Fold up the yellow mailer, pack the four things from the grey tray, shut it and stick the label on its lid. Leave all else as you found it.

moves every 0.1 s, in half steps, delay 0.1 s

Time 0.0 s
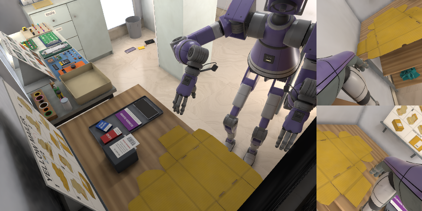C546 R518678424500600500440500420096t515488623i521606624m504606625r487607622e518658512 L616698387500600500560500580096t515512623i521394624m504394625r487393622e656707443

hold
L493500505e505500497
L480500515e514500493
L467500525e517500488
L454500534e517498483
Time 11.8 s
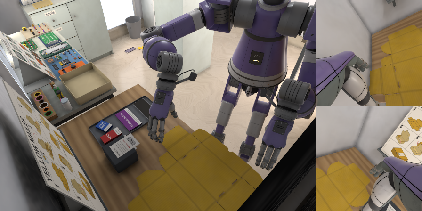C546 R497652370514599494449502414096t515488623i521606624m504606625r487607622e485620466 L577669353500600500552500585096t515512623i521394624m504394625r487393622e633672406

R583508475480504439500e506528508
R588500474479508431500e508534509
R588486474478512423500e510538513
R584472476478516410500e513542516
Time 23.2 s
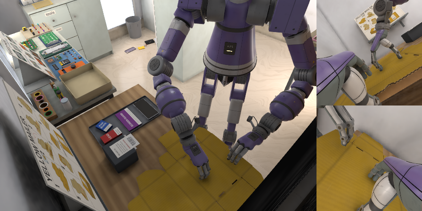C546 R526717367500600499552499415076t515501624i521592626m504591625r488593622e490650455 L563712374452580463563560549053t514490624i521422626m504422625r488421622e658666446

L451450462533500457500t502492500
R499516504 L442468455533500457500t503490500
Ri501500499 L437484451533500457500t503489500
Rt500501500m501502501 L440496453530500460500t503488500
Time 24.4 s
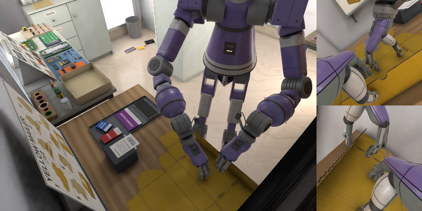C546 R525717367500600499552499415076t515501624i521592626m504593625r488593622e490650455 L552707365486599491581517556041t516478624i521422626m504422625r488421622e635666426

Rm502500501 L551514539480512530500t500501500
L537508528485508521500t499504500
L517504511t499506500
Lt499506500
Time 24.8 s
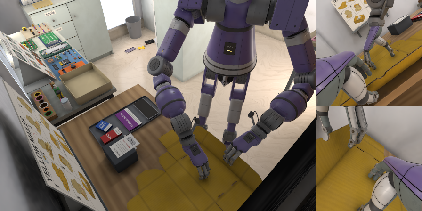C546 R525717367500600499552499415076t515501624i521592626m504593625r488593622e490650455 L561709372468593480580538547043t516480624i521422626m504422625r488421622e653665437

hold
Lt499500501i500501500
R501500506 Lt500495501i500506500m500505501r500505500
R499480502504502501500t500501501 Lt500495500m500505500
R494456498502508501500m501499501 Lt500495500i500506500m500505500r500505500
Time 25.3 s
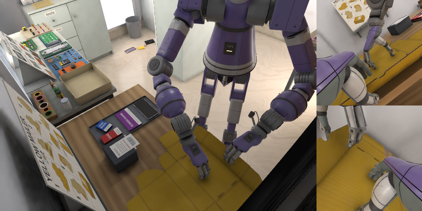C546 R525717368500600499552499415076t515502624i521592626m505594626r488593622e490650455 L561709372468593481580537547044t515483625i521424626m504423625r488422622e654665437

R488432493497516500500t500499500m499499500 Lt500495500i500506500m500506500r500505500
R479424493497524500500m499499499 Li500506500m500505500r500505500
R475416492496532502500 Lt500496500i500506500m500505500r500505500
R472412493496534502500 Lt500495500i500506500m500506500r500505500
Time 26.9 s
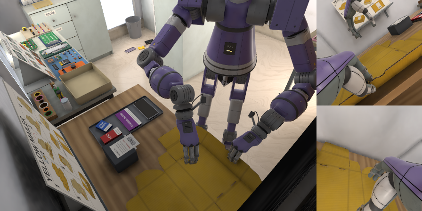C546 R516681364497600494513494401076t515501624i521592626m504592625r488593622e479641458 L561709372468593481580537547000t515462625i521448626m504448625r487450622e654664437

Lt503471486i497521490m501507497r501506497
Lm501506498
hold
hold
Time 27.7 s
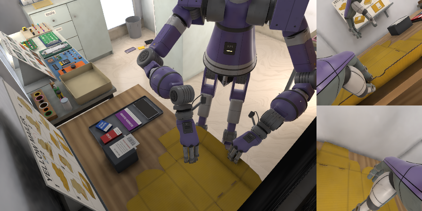C546 R516682364497600494513494401076t526493625i521584626m504584626r487584622e479641458 L561709372468593481580538547000t516462624i521449626m505450624r487452622e654664437

Rt513494497i501487499m500488498r499488498
Rt513497497i500487499m501488497r501488498
Rt514499497i499488498m501488497r501488497
Rt515500496i499488497m501489496r502489497
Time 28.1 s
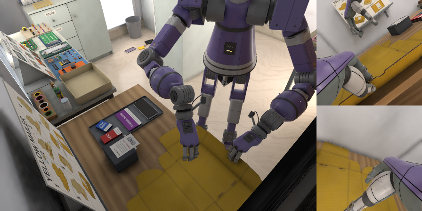C546 R516682364497600494513494401069t541486621i523570626m504571624r485570620e480641458 L561709372468593481580538547000t516462624i521449626m505450624r487452622e654664437

Rt514500496i499488497m500489496r502489496
Rt513501496i499488496m500489495r501490496
Rt512501495i499489495m500490495r501490496
Rt512501495i499489495m501491495r501491497
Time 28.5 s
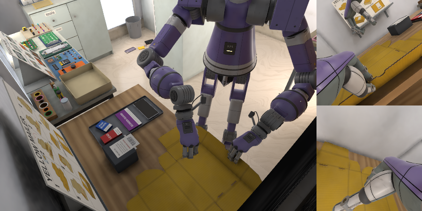C546 R516682364497600494513494401053t559487616i521554622m504556618r487556615e480641458 L561709372468593481580538547000t516462624i521449626m505450624r487452622e654664437

Rt512501495i499491496m501492496r501492497
Rt510501495i499492497m500492497r501492497
Rt511503494m500492497r501492496
R500498500t512503493i500498499m500493496r501493497
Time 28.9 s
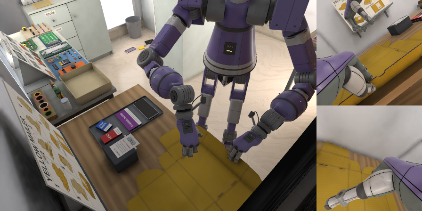C546 R516682364497600494513494401041t573488609i520542617m504546613r489546611e480641458 L561709372468593481580538547000t516462624i521449626m505450624r487452622e654664437

Rt511502493r501496498
Rt509502493
Rt510503493 Lt502471487m500504498r502506497
Rt509503492
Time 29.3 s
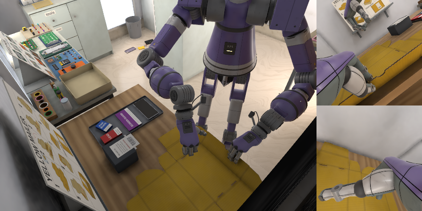C546 R516681364497600494513494401034t586492600i520541616m505540610r490540609e479641458 L561709372468593481580538547000t516462624i521449626m505450624r487452622e654664437

R494496498500506500500t508503493 L497500497505500494500
R481488492497518500500t507503493 L492496491511502483500
R470482486494526501500 L486494486516502474500
R461480484494530501500t504502496 L484494482520502467500
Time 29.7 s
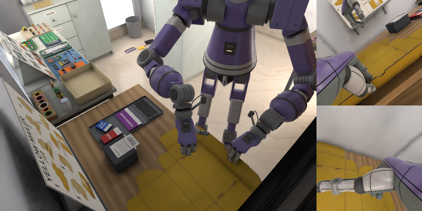C546 R513680363496600493504493400030t597496591i520541616m505540610r490540609e480641458 L560709371475596486583529548000t516462624i521449626m505450624r488452622e652664435

R460478483494534501500t504501496 L488496493518502468500
R460476483494536501500t505502495 L497498510514502473500
R457474483493536502500t506503493 L504500529512500476500
R453472482493540502500t507504491 L508500540511500478500
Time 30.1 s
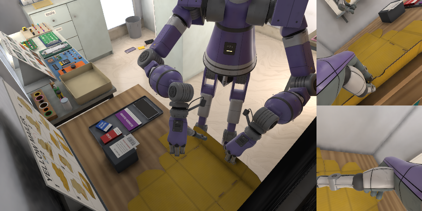C546 R504675359494599490479489403028t602498585i520541616m505540610r490540609e480641457 L559708372496600498587505549000t516462624i521448626m505450624r488453622e644663426

R451470481493542502500t507504490 L510502544512500479500r500503498
R449470477493544502500t506504491e510484475 L509504546512500479500
R448472475493544502500t505504492 L510504547511500480500
R446472474493542502500t505504491 L515506551510500485500
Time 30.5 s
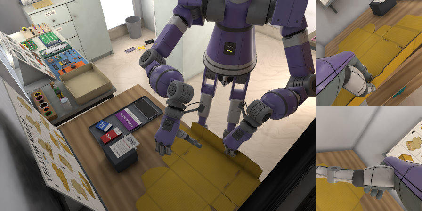C546 R493668355490599487450484415023t611503574i520541616m505540610r490540609e483639452 L561708381510599505586488549000t516462624i521448626m505450624r488455620e642663425

R447474477493538502500t505504491 L519506549507502488500
R451476478495532503500t505504491 L522506546
R467484483496522502500t504505490 L517506532i497523489r500500501
R486492491t504506489
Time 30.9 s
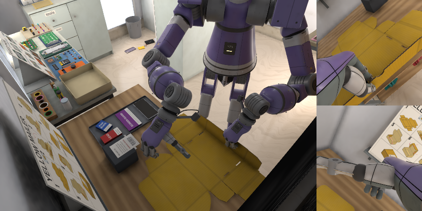C546 R482663350485598487430480432018t617508563i520541616m505540610r490540609e486635446 L565708391516598509585481549000t516462624i521449626m505450624r488454620e645664428

R497498497499502502500t504505489
Rt504505489 Li497521490r501503499
Rt503505489
R498500499t502505491 L503508503498500506500
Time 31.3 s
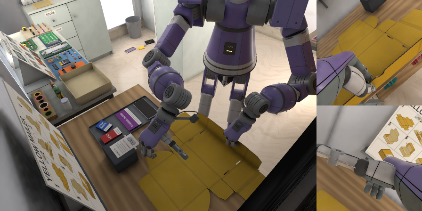C546 R481663349484598486428479434011t622515549i520541616m505540610r490540609e487634445 L566708392517598509585481548000t516462624i522449626m505450624r488454621e646664429

R492500494 L507514504493500515500
R488500490 L511518506488500524500
R486500489 L512522507484500529500
R486500489 L512524507483498530500
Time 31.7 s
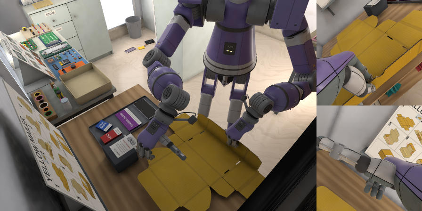C546 R479663348484598486428479433007t623519541i520541616m505540610r490540609e487634444 L567710392504600503587495549000t516463624i521449626m505450624r488454621e652664433

R485500487 L512524507482500532500
R485500487 L511524506480500533500
R485500487 L511524506482500534500
R486500489 L511522506485500531500
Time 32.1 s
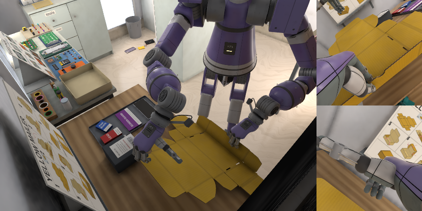C546 R476663345484598486428479433007t623519541i520541616m505540610r490540609e488632443 L568715394481598489585522548000t516463625i521450626m505451624r488454621e661663444

R488500490 L511520506486500527500
R491502492 L507516504489500520500
R495500496 L504510501494498511500
L501504498499498504500
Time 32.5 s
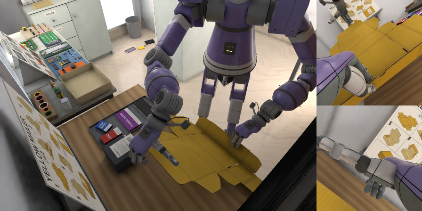C546 R474663343484598486428479433007t623519541i520541616m505540610r490540609e489631442 L570718394466592480580540545000t516463624i521449626m505451624r488454621e666661450

hold
Lt501470486m500502499
R506510505
R520522514500502500500
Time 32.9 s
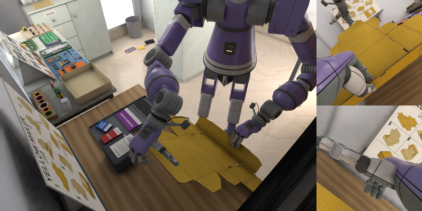C546 R474663344484598486428479433007t623519541i520541616m505540610r490540609e489631442 L570718395465591479579541545000t516463624i521450626m504450624r488454621e667661451

R523542516
R515562513
R515562513
R526540519e501520514
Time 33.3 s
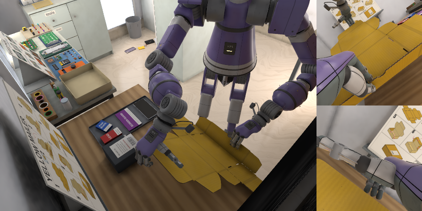C546 R478673347484598486428479434007t623519541i520541616m505540610r490540609e490636444 L570718395465591479579541545000t516463624i521450626m504450624r488454621e667662451

R532514524e494514516
R535502526e494514513
R529490521 L498500499
R515472510 L498494496503500500500
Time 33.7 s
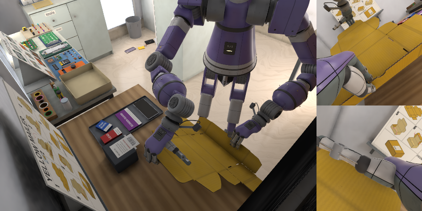C546 R485676352484598486428479434007t623519541i520542616m505540610r490540609e489640448 L570718395465591479579541545000t516463624i521450626m504450624r488454621e666661451

R498466499 L494480492503500497500
R486474489 L487460484506500492500
R471480479 L473450476506500492500
R461482468i500499499 L463454467
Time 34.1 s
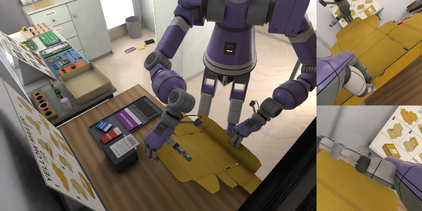C546 R484670351484598486428479434007t623519541i520542616m505540610r490540609e488639447 L568712392469593482581536546000t515463624i521450626m504450624r488453622e666662449

R451486462 L454468462
R448488460i500498498 L451484459497500503500
R452496463 L452500463496500507500
R463504472i499498499 L462514471
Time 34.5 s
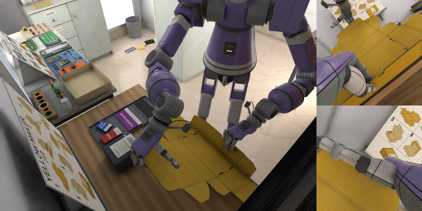C546 R473667343484598487428480434006t623519541i521541615m505540610r490540609e490632442 L558707384468593482581537546000t515463624i521450626m504450624r488453622e658664442

R477508481i500499501 L474516478497500503500
Ri500499501
Ri500500501
Ri500500501
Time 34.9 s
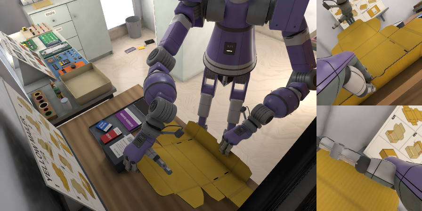C546 R469667340484598486428479434006t623519541i521541616m505540610r490540609e492629439 L553709381466592480580539545000t515463624i521450626m504450624r488454622e652666439

hold
R500504500i500500499 L497504497504498495500t500484494i499510496m500501500r500502499
L492506491509494489500t499500500i500501500m500501500r500501500
R501502498i500500498 L489508485511492483500t500501500i500499500m500499500r500499500
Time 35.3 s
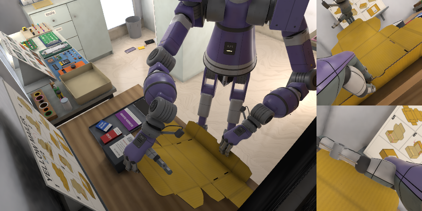C546 R469668340484598486428479434007t623519541i521542617m505540610r490540609e492629439 L553709380468593481580537547000t515463625i521450626m504450624r488454621e652666439

Ri500499498 L488510483512492482500t500501500i500498500m500498500r500498500
R504498495497500503500i499498498 L488512483511494483500t500500499i500496500m500496500r500497500
R508496494496500505500i499496498 L486516486507498488500t500500499i500494501m500496500r500496500
R511498499496500505500i500496499 L485518487509500486500t500504499i501483500m500490501r500486501
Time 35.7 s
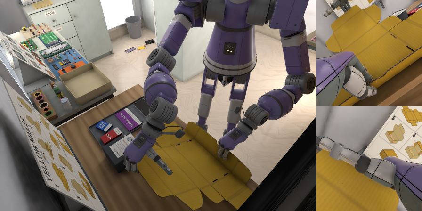C546 R469667339483597485428478434007t623519541i520542615m505540610r490540609e493629439 L551711377480597488582523553004t515468625i521451625m504448624r488451622e644668436

R516502508i500495499 L485516487512500479500t500510499i501476498m500485501r500483501
R520510517 L485514490515500476500t500517499i500477498r500482500
R524514518i500498501 L488514493515500479500t500521498i499482499m500486500r500484499
R526514519i500501502 L492516494511500483500t501523497i499486501m500482500r500482500
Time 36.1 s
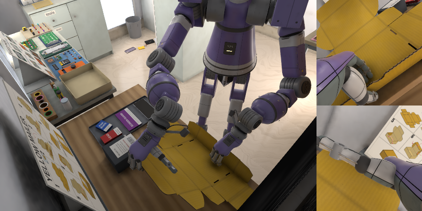C546 R473668341482597484428476435005t623519541i520538615m505540610r490540609e492632440 L548715375494600496584507554037t515482624i521429624m504433625r488432622e636667430

R526514519i501504502e491514514 L494520495510500485500t500518497i500485501r500485500
R518510512i501505501 L495518496507500488500t501511498i500485501m500488500
Ri501505501m500498499 Lt502503501i500488501m500493501
Ri500501499m500497499r500499499 Lt500493503i500502500m500502500r500503500
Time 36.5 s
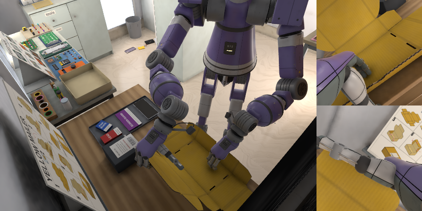C546 R477671345482597484428476435008t623519541i521543617m505541610r490540609e491635443 L547717375503600502584496554072t516504621i521417625m504416625r488416622e629666425

Ri499498499m500497498 Lt499487503i500507500m500505500r500509500
R500498500m501497497 Lt499487502i500508500m500506500
L504508501501498496500
Lt500494501i500507500m500502500r500503500
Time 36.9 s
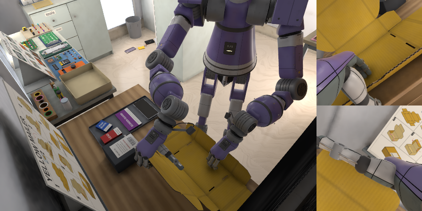C546 R477670345482597484428476435006t623519541i520542616m505539609r490540608e490635443 L547717374503600502584496554059t515494624i521419625m504420625r488424622e629666425

Rm500500499 Lt500494500i500507499m500503500r500504500
Rm500501499r500501500 L503510503i500507499m500503500
Rm499502500 Lt500495500r500503500
Rm500502501 Lt500497500i500503500
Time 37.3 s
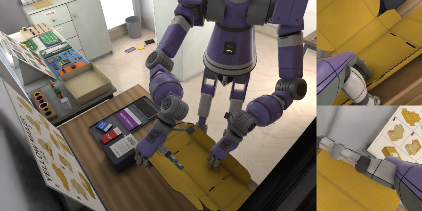C546 R477670345482597484428476435007t623519541i520541616m505540609r490540608e490635443 L547717374504600502583496555049t515489624i521426625m504423625r488428622e629666425

Rm500501502 Lt500499500
Rm500499502r500499500 Lt500501500i500499500
R509494505m500497501 Lt500502500
R524484515501502498500m500498499r500498500 Lt500503500
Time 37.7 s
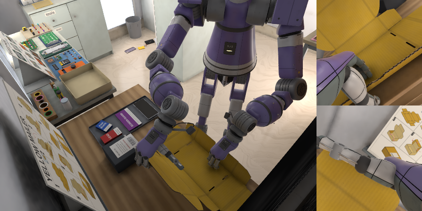C546 R477670345482597484428476435007t623519541i520541616m505542612r490541609e490635443 L547717374504600502583496555049t515489624i521427624m504423625r488429622e629666425

R546470530501504498500m500498498 Li500498501m500500501
R567458545501504498500m500499496r500498499 Lt500502501i500497501
R579458555503506500500m500499496
R588464560504508498500e507510501 Lt500501500
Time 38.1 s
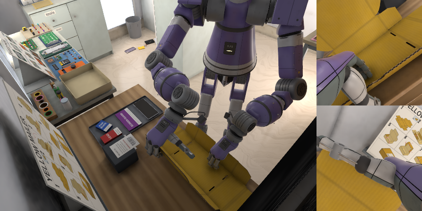C546 R488663352482597485427477436007t623519541i520541616m505540609r490539608e489637445 L547717374504600502584496555053t515493624i521427625m504423625r488429622e629666425

R591478562504508495500m501498498r500500499
R592488565504508495500m501498500r500501499
R576496555505508497500m500499502r500502499 Lm500499500
R552502538m500499502r500502500
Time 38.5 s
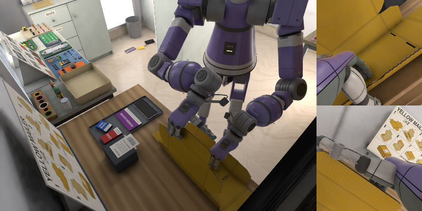C546 R507659366484598487423479440006t623519541i520541616m506539609r490539607e492641446 L547717374504600502584496555054t515494624i521427625m504423625r488429622e629666425

R535506526504504498500m500500502r500501501
R529506521503504497500r500500501e507500495
R536504516501500496500m500500499e490476490
R539502516m500499497e458416473
